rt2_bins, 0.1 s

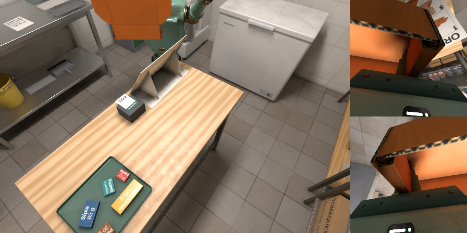R 576 -146 324, 37 1 -93, -13 99 -4, 13. L 541 103 329, 38 10 -92, -14 99 5, 13. Base. Camera 1539 355 911, -58 -10 -81, -17 99 0

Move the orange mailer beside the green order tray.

0 128 128 128 128 128 128 236 128 128 128 128 128 128 234 135 110 135
